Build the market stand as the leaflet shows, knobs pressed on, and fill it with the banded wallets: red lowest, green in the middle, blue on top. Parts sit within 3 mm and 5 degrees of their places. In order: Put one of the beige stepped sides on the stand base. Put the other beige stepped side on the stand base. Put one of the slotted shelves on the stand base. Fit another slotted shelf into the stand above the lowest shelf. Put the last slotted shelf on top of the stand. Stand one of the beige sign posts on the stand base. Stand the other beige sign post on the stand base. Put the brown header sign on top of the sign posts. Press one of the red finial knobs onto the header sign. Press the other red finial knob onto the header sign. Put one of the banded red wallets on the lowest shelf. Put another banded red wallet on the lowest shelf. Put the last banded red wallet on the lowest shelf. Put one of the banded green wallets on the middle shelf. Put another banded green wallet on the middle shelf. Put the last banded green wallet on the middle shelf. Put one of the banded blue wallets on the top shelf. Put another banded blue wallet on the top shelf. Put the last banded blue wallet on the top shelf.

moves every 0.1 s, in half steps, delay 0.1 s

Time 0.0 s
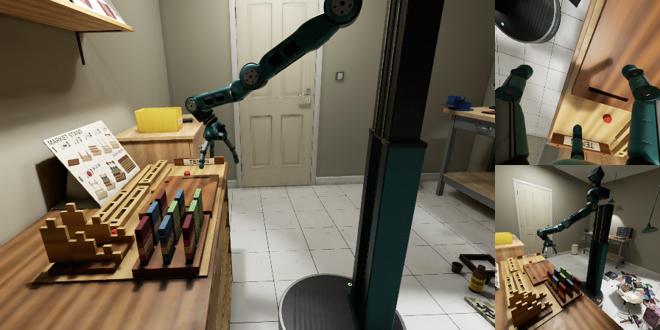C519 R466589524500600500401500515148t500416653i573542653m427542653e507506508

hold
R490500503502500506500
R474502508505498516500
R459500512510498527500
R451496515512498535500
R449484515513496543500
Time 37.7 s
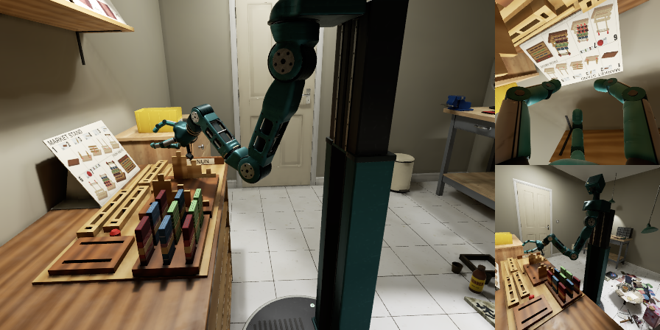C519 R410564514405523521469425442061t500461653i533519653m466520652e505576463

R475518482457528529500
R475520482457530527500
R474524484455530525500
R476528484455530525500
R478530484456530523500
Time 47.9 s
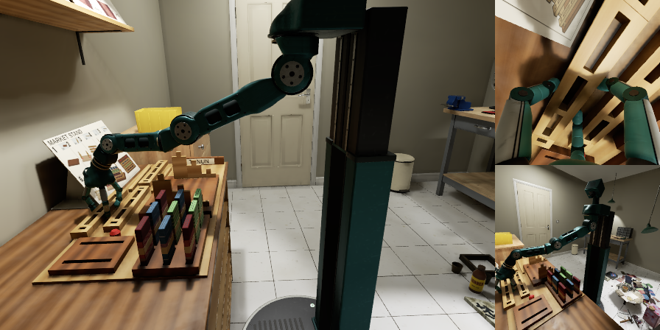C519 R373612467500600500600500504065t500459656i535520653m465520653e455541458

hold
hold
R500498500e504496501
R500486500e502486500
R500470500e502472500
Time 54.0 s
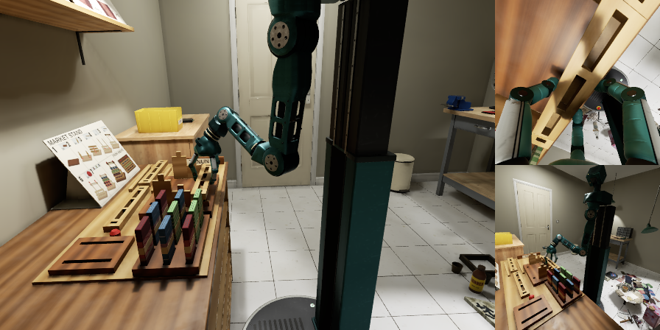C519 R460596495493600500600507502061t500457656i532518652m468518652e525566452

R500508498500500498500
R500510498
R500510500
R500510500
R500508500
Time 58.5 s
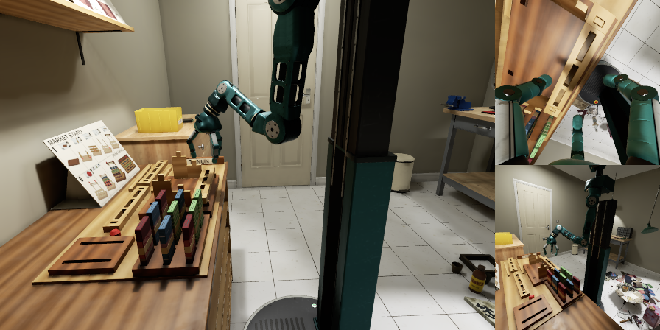C519 R463575499495600500600505498092t500446652i547527653m453527653e526542453

B494500444
B494500437
B494500431
B493501425
R500500500 B493501422
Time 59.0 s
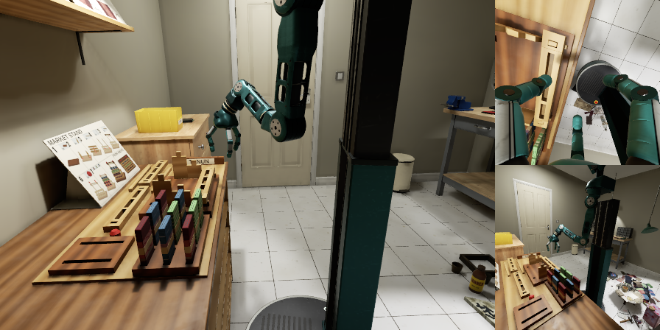C519 R479575517495600501597506477092t500446652i547527653m453527653e531542458

B493501420
B492501420
B492501420
R502498499 B493501423
B493501427
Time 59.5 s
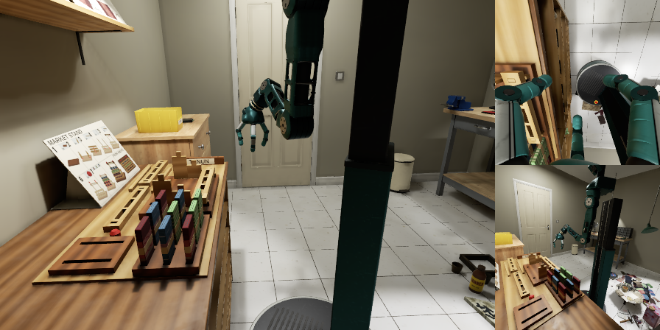C519 R507575535495600503586505449092t500446652i547527653m453527653e539542464

B493501431
B494501437
B495500445
B496500454
R497500500 B497500463
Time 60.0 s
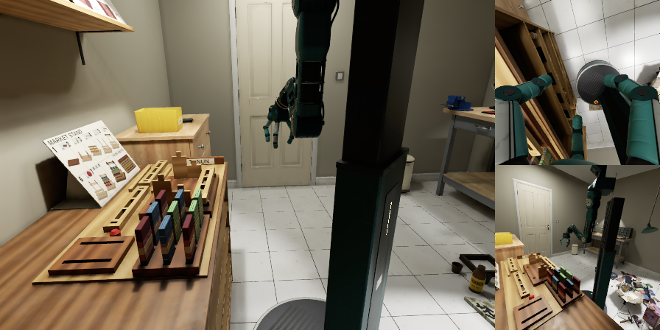C519 R533575542496600504571506429092t500446652i547527653m453527653e546542466

B498500473
B498500484
R497500500 B499500493
B501500495
B504500489
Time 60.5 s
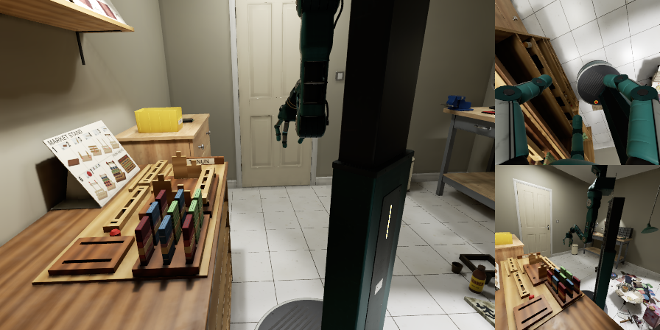C519 R542575544496600504564506423092t500446652i547527653m453527653e549542466

B507500481
B509500473
B511500465
R501500501 B513500458
R503500500 B515500451
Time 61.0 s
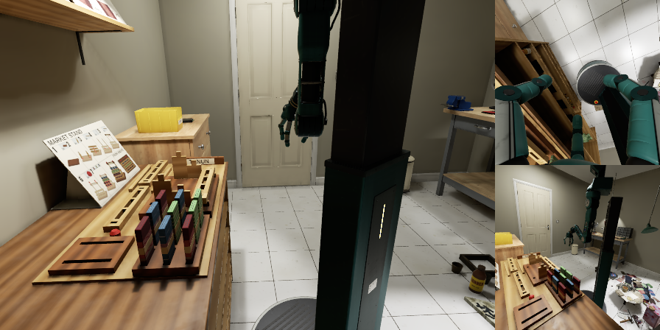C519 R548575548497600505558505419092t500446652i547527653m453527653e549542470

B517499445
B519499439
B521499435
B523499429
B524499424
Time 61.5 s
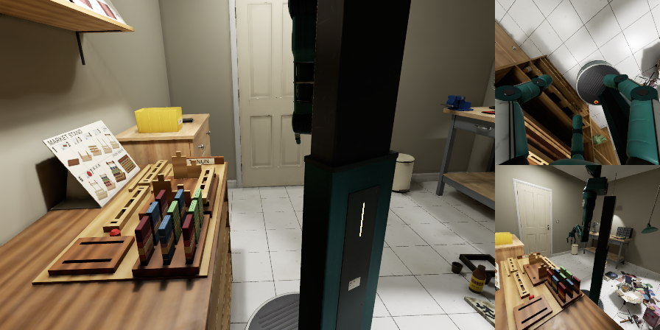C519 R564575556498600505540506409092t500446652i547527653m453527653e549542480

B525498420
B525498417
R503500499 B526498416
B527498415
B528498414
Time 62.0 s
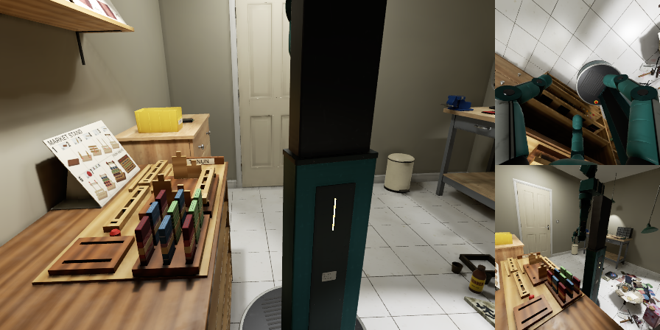C519 R589575561499600505512505401092t500446652i547527653m453527653e552542493

B527498414
B527498414
B526498416
B526498418
B525498422
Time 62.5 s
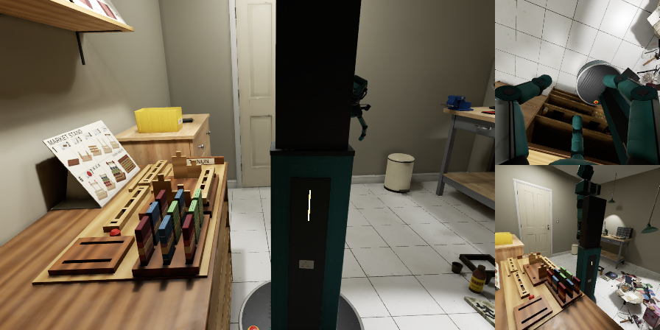C519 R616575559501600505480505402092t500446652i547527653m453527653e560542506

B524498425
B522498429
R500500500 B520498435
R500500500 B519498442
B518498448
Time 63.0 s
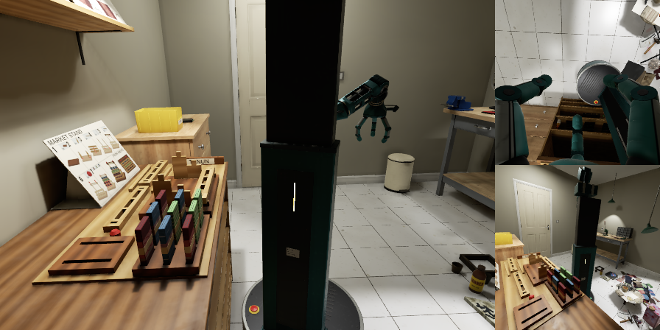C519 R639575550503600505454505411092t500446652i547527653m453527653e570542514

B515498454
B513499461
B511499467
B508499474
R498500501 B506499481
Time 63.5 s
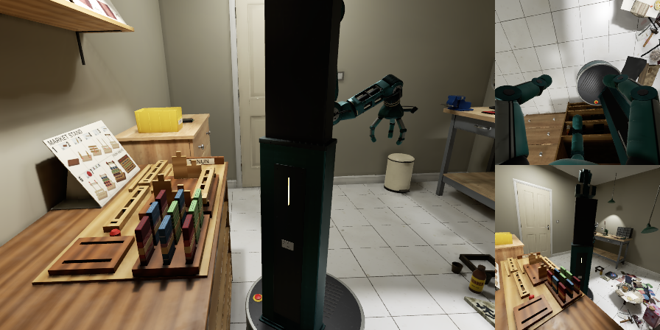C519 R651575542503600504440505420092t500446652i547527653m453527653e577542518

B504499489
hold
B500499503
B500499508
B501499514
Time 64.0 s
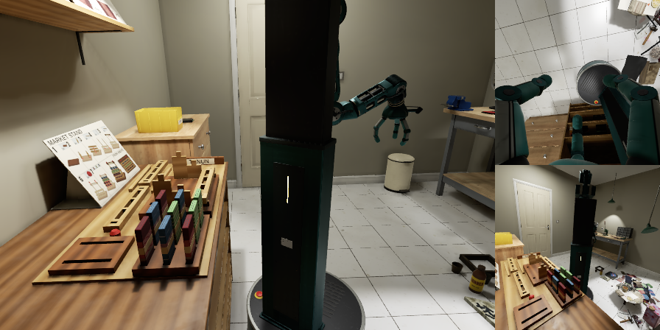C519 R653575541503600504438505422092t500446652i547527653m453527653e578542519

B503499520
B504499525
R500500504 B504499530
B504499535
B505499540
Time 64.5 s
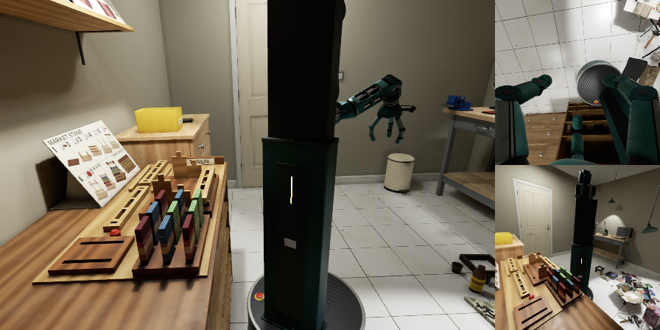C519 R651575549503600504444505418092t500446652i547527653m453527653e578542521

B506499545
B506499550
B506499554
B507499558
B509500562
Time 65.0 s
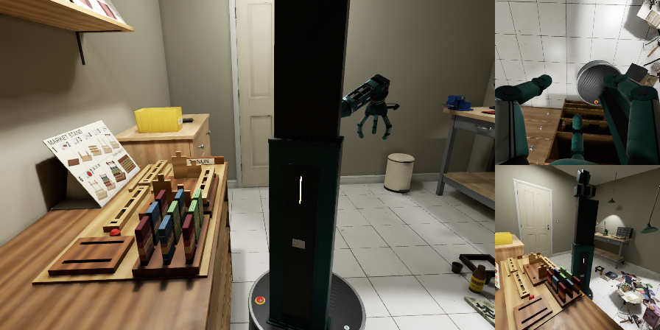C519 R643575566502600505458505409092t500446652i547527653m453527653e576542527

B509500567
B509500571
B509500574
B510500578
R498500500 B511500581
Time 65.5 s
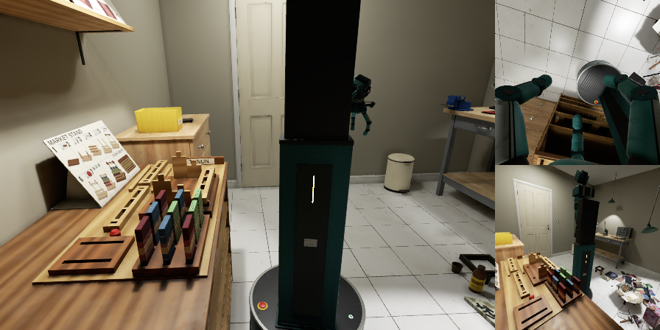C519 R627575588501600505481505402092t500446652i547527653m453527653e571542534

B511500583
B511500587
B511500588
B512500590
B512500591
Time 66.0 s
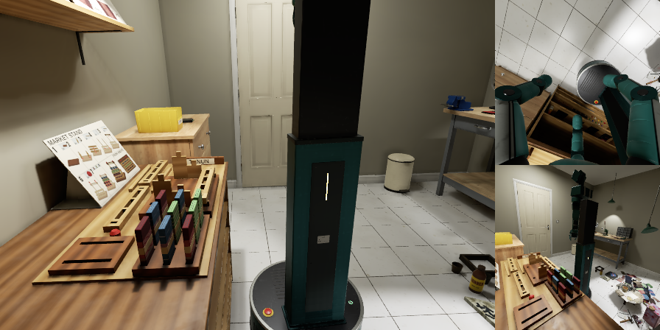C519 R601575609500600505511505401092t500446652i547527653m453527653e564542541

B512500593
B512500594
B512500594
B512500594
B512500593
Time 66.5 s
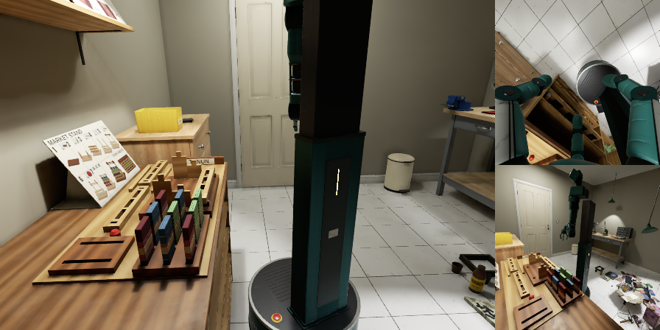C519 R567575623498600505542505409092t500446652i547527653m453527653e554542546

B513500593
B512500593
B512500592
B512500589
B512500586
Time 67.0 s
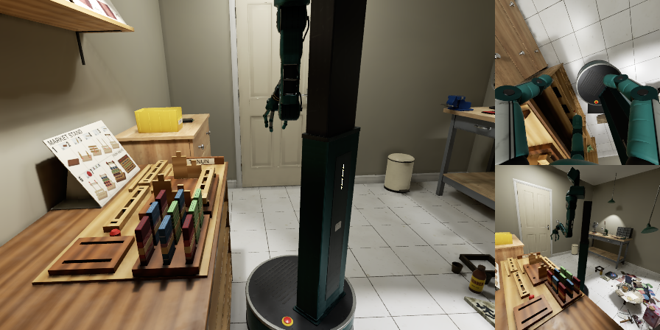C519 R531575624496600504569505427092t500446652i547527653m453527653e542542547

B511500584
B510500582
B510500579
B510500575
B510500571
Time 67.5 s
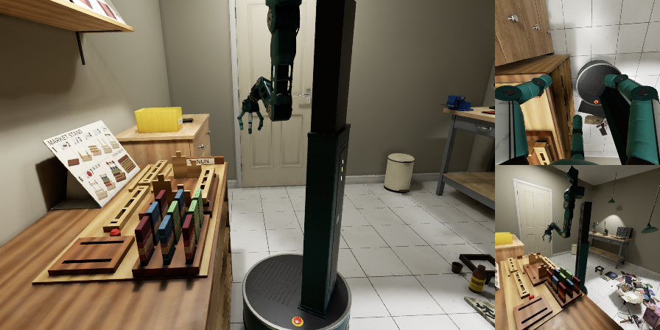C519 R499575616495600503586505450092t500446652i547527653m453527653e533542545

B509500568
B509499563
B508499559
B507499554
B507499549
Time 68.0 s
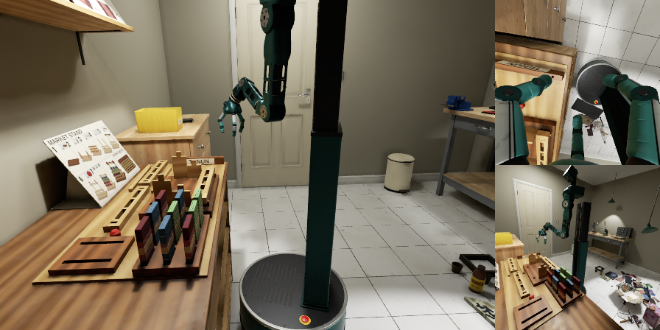C519 R476575603495600502596505471092t500446652i547527653m453527653e525542542

B507499543
R500500502 B506499540
R500500502 B505499534
B504499528
B503499522
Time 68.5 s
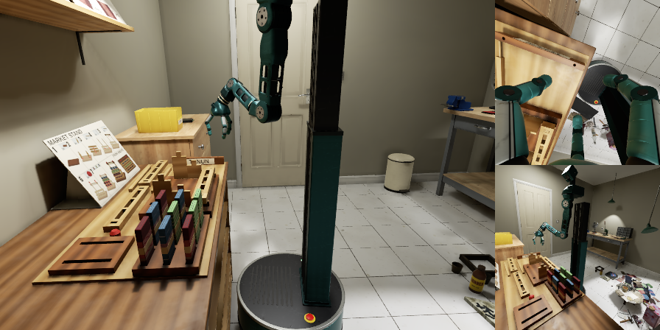C519 R463575591495600501599505486092t500446652i547527653m453527653e521542539

B503499516
R502500502 B502499510
B501499505
R500500500
hold
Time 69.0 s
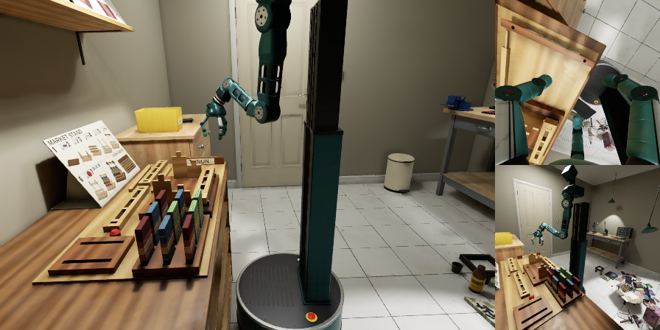C519 R459575587495600501600505492092t500446652i547527653m453527653e519542537

hold
R476502501500498500500 B500500500
R450506501
R428508500498496498500
R412508497498494498500
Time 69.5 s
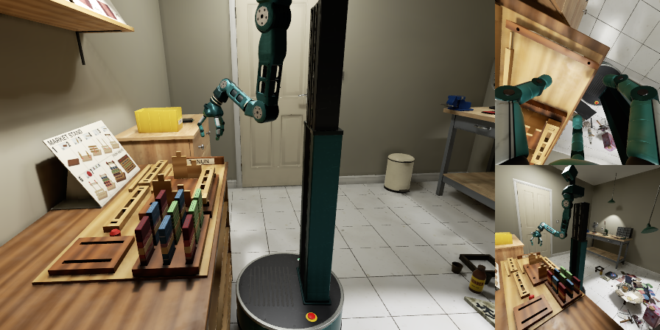C519 R454576587495600501600505493092t500446652i547527653m453527653e517541539

R394508495498494498500
R384508495500496498500
R378508493500496498500
R376508490500494498500
R376506490
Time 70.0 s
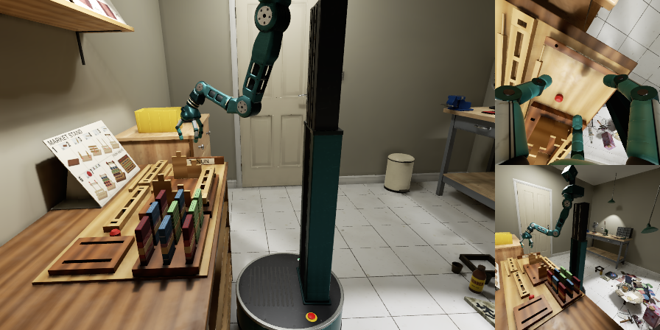C519 R426578586498600499600502498092t500446652i547527653m453527653e498536549

R378504489500496500500
R391502487500496500500
R405498488502496500500
R425494489
R443492488502498502500
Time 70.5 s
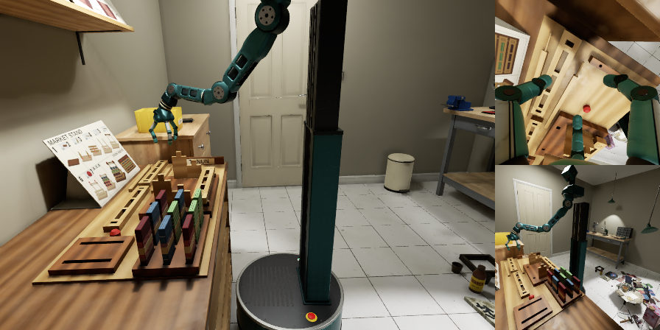C519 R396579582501600499600499502092t500446652i547527653m453527653e473520555

R468496494502498502500
hold
hold
hold
hold
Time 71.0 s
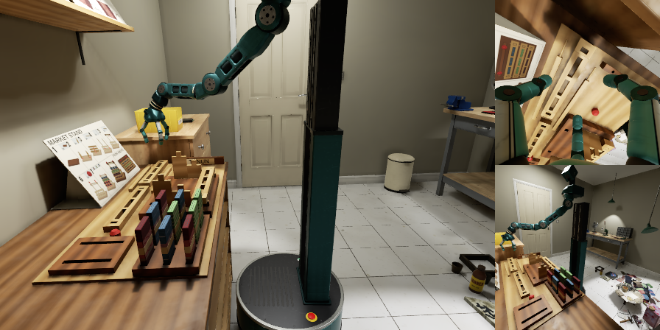C519 R388578581501600500600499503092t500446652i547527653m453527653e466513556

R500500500
R500504500
R500516500e500516500
R500530500e500534500
R500544500e500544500
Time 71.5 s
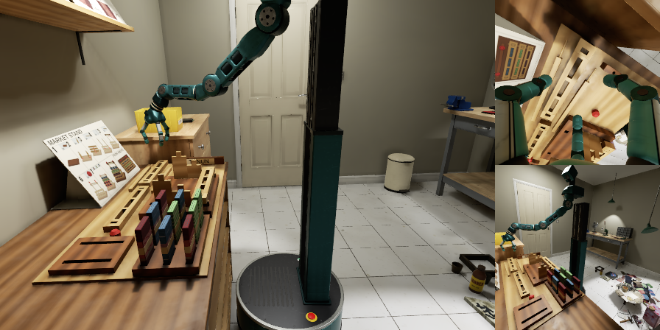C519 R388581581500600500600500503092t500446652i547527653m453527653e466515556

R500552500e500544500
R500552500e500542500
R500546500e500542500
R500542500e500542500
R500538500e500542500
